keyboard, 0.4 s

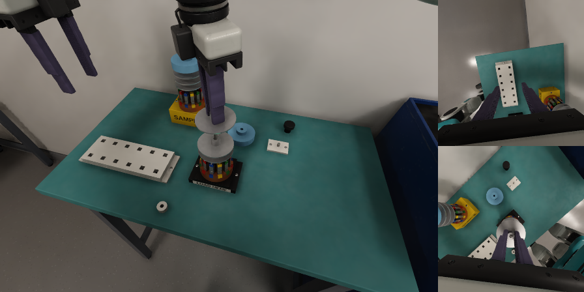R -8 252 307, 7 100 3, 39 0 -92, 18. L -302 234 401, 0 100 0, 27 0 96, 60. Base. Head 5 49. Camera 462, 0 75 66, 100 0 0

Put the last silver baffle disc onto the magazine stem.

R> d2 f20 w1 k1 j3 x18
